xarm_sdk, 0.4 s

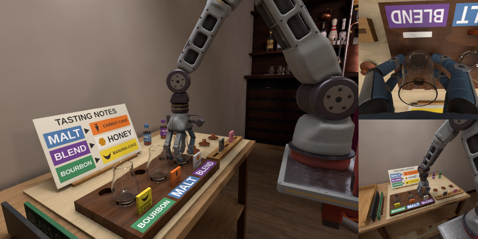R 705 180 68, 1 -1 -100, 3 100 -1, 54, tips 19 -35 146, 18 35 146, -18 35 146, -18 -35 146. Base. Camera 361 754 336, 51 -84 -21, -86 -51 -3
arm.set_servo_cartesian([705.3, 180.2, 68.0, -179.7, 0.7, 178.0])
arm.set_gripper_position(365)
arm.move_thumb(18.7, -34.8, 146.2)
arm.move_index(18.4, 35.3, 146.4)
arm.move_middle(-18.4, 34.5, 146.3)
arm.move_ring(-18.4, -34.7, 146.4)
base.move(0.0, 0.0, 0.0)

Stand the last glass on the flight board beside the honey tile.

arm.set_servo_cartesian([705.2, 180.1, 67.2, -179.6, 0.7, 178.0])
arm.set_gripper_position(520)
arm.move_thumb(18.7, -47.4, 146.2)
arm.move_index(18.4, 48.3, 146.4)
arm.move_middle(-18.4, 47.6, 146.4)
arm.move_ring(-18.4, -47.9, 146.5)
